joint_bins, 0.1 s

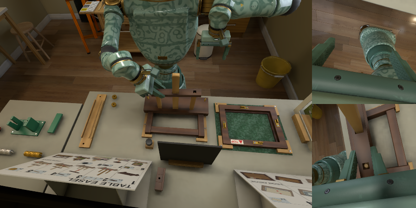R joints 78 0 -36 66 119 -129 -168, 555 44 1048, -14 57 -81, 99 0 -17, 27. L joints 121 67 -94 139 146 -115 111, 328 251 1044, 0 0 -100, 0 -100 0, 110. Torso joints 293. Base. Camera 991 116 1584, -57 -13 -81, -12 99 -8

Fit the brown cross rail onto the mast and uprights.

127 128 128 128 128 128 128 40 128 128 128 128 128 128 128 255 128 128 128 128
